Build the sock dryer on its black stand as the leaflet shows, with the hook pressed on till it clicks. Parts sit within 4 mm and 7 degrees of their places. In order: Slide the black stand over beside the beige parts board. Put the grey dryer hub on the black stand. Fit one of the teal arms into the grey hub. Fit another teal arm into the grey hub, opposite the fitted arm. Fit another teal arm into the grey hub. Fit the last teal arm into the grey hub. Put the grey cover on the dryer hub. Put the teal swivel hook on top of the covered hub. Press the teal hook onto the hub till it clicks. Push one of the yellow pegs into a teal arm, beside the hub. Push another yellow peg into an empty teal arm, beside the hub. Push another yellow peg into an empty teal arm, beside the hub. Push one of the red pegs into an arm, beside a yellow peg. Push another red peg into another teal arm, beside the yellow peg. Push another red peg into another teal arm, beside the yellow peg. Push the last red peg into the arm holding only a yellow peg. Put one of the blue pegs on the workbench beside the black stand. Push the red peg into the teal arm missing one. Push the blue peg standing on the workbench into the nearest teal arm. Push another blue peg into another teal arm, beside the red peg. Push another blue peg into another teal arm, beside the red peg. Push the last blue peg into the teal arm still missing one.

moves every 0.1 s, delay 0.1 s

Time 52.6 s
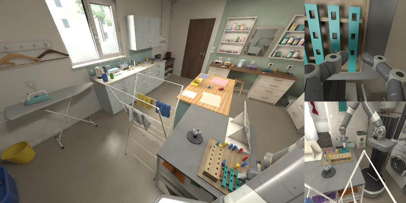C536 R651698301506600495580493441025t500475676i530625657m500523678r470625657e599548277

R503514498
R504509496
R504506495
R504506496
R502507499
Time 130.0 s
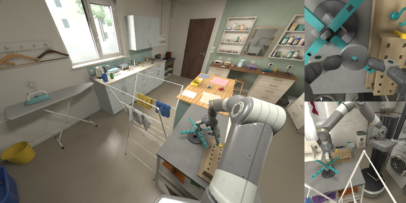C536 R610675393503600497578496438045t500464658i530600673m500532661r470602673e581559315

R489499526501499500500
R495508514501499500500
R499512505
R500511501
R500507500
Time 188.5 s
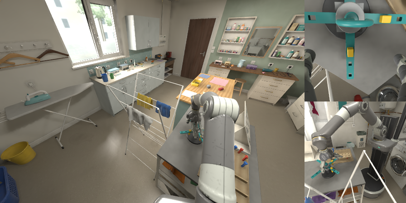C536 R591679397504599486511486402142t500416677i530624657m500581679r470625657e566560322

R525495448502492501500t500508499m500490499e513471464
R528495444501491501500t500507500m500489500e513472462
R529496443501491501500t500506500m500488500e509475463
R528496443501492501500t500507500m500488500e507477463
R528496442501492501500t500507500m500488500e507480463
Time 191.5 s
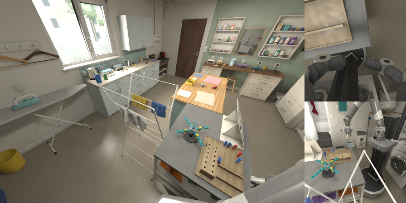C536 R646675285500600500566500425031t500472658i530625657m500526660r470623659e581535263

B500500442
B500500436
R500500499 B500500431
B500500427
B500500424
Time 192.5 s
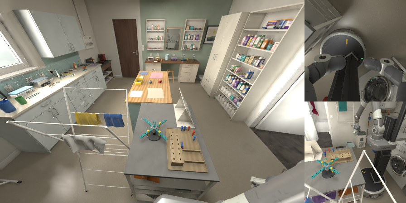C536 R646675285500600500566500425031t500472658i530625657m500526660r470625657e582535262

B500500433
B500500439
B500500446
R500500501 B500500453
B500500462
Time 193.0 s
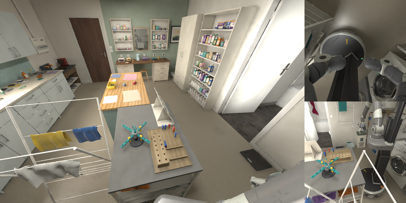C536 R646675285500600500566500425031t500472658i530625657m500526660r470625657e581535263

B500500471
B500500480
B500500490
R499500501
hold
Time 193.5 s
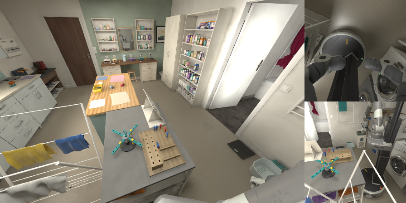C536 R646675285500600500566500425031t500472658i530625657m500526660r470625657e581535264

hold
hold
hold
R500503500e500503500
R500508500e500508500
R500514500e500514500
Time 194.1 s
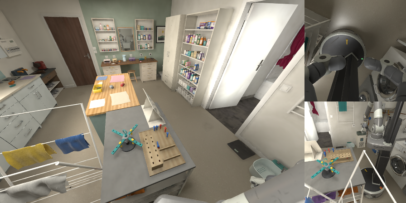C536 R646675285500600500566500425031t500472658i530625657m500526660r470625657e581536264

R500518500e500518500
R500522500e502521500
R500525500e503522501
R500524500e502522501
R500521500e500520500
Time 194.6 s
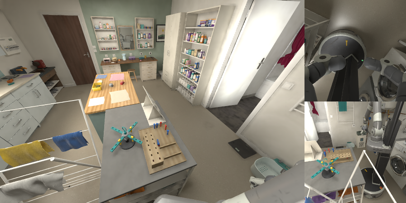C536 R646677285500600500566500425031t500472658i530625657m500526660r470625657e582537264

R500519500e500520500
R500520500e500520500
R500519500e499520500
R500519500e499520500
R500520500e500520500
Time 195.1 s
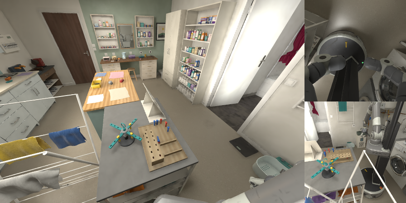C536 R646677285500600500566500425031t500472658i530625657m500526660r470625657e582537264

R500519500e500520500
R500519500e499519500
R500520500e500520500
R500520500e500520499
R500520500e499520499
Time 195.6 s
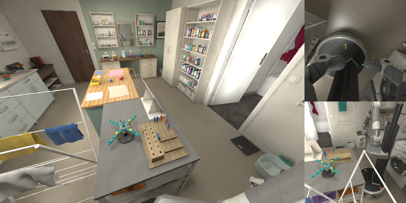C536 R646677285500600500566500425031t500472658i530625657m500526660r470625657e582537264

R500520500e499520500
R499520500e500520500
R500519500e500519500
R500518500e499519500
R500514500e496518499
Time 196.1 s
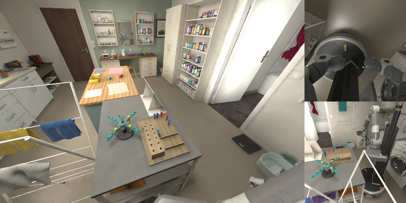C536 R646677285500600500566500425031t500472658i530625657m500526660r470625657e582537264

R500509500e496513499
hold
hold
hold
hold
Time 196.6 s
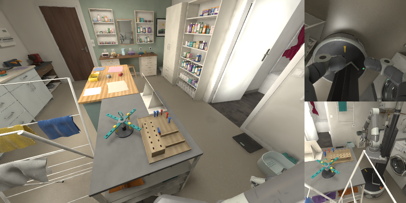C536 R646675285500600500566500425031t500472658i530625657m500526660r470625657e581535264

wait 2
R500501500
R500503500
R501505500
R501508501
R502511501
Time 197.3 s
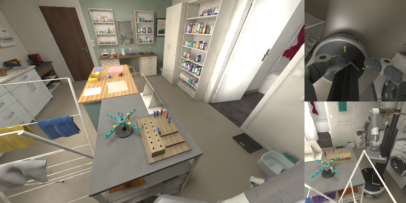C536 R647677285500600500566500425031t500472658i530625657m500526660r470625657e583536264

R502514501
R502516501501500500500
R503519502
R503522501
R502524501
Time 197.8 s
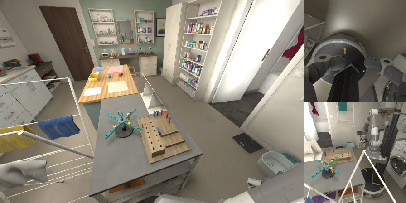C536 R648686286499600500566501425031t500472658i530625657m500526660r470625657e591540267

R501526501501500499500
R501528502
R500531501
R499533501
R498534500501500499500
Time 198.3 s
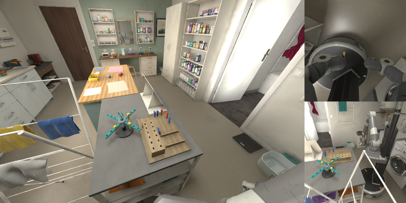C536 R649702287500600501566501425031t500472658i530625657m500526660r470625657e602549270

R497535500
R495537499
R494539499
R492539498501501499500
R490539497
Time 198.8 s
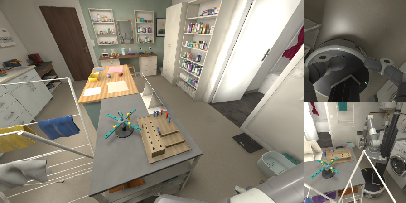C536 R646723287500600502566501425031t500472658i530625657m500526660r470625657e616562274

R488540496
R487540495500501499500
R485540494
R483539494500500498500
R482538493
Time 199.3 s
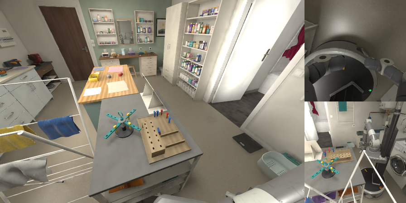C536 R639745284501600502565501424031t500472658i530625657m500526660r470625657e627580277

R480537492500501499500
R479536492499501499500
R478535491
R477533491
R476531490499500498500
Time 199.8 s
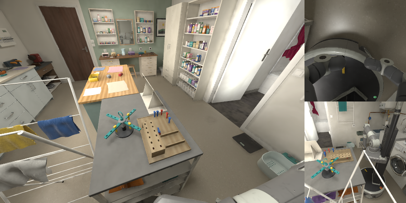C536 R628766279502600501565500424031t500472658i530625657m500526660r470625657e634600279

R475529490
R474527490
R475525490499500499500
R476523490
R476521490
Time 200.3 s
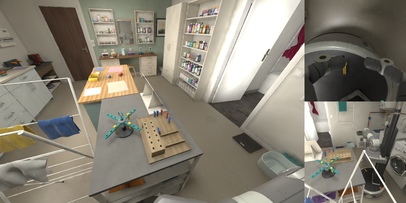C536 R613783273504600499565497424031t500472658i530625657m500526660r470625657e637619281

R476519490499500499500
R477517491499499499500
R479514491
R481513491
R482511493499500500500
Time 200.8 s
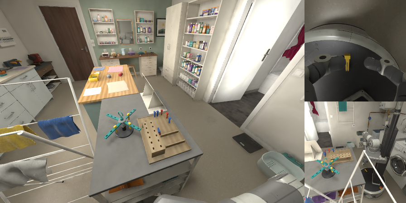C536 R601791269505600499565496424031t500472658i530625657m500526660r470625657e637633280

R483510494
R486508494499499499500
R488506495
R490505496
R493504497
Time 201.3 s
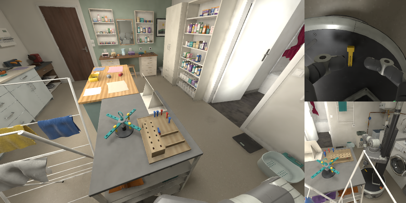C536 R593796265506600497566494425031t500472658i530625657m500526660r470625657e636641280

R495503498
R497501499
hold
hold
R500509500497500503500
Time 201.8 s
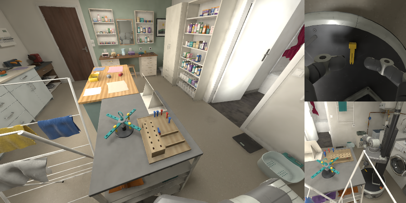C536 R592797264506600497566494425031t500472658i530625657m500526660r470625657e635643280

R499519499495500506500
R499524499494501507500
R499524499494501507500
R500522500495501506500
R500518500496500504500
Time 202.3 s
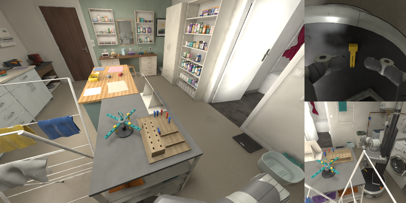C536 R591808264495599488566494425031t500472658i530625657m500526660r470625657e631650289

R500515501498500502500
R499513501499500501500
R500510500
R500507500
R500504500
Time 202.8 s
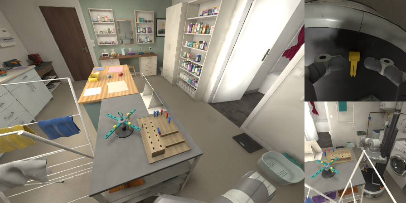C536 R591816264492599485566494425031t500472658i530625657m500526660r470625657e628656291

hold
hold
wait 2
Rt500504500m500495500
Rt500505500
Rm500495500
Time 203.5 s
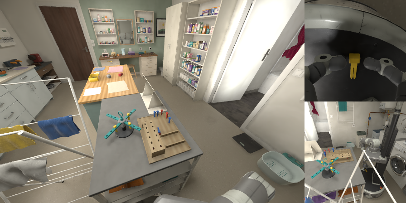C536 R591816264492599485566494425024t500475658i530625657m500522660r470625657e628656291

Rt500504500m500495500
Rm500495500
Rt500503500m500495500
Rt500504500m500498500
Rt500500499i500499501m500498498r500499501
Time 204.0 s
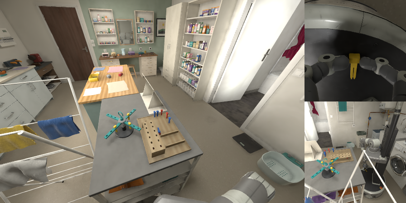C536 R591816264492599485566494425016t500478659i530625657m500518661r470625657e628656291

Rt500501498i500497503m500495497r500497503
Rt500503497i500492507m500492495r500493506
Ri500491507m500493497r500491507
R500498500t500505498i500491507m500493497r500492506
R500496500i500492506r500492506
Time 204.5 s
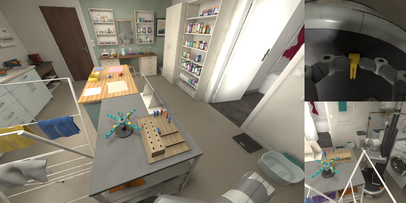C536 R591816264492599485566494425015t500478657i530614665m500516659r470615665e628656291

R500493500i500492505r500492505
R500491500i500492505m500493497r500492505
R500488500i500493505r500492505
R500485500i500492505r500492505
R500486500i500495503r500492504
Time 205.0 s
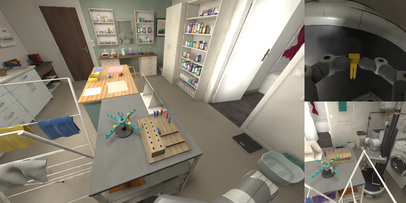C536 R591810264492599485566494425015t500478658i530604672m500516659r470604672e629650291

R500490500i500501499
R500494500i500501499r500496502
R500498500i500499500r500496502
hold
Ri500496502
hold
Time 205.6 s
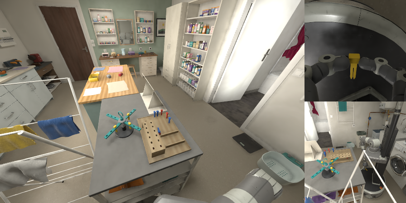C536 R591807264492599485566494425015t500478658i530599675m500516659r470595676e630648291

R501500500i500496502
R502498502
R505497503
R507495505
R510493506
R512492507500501500500
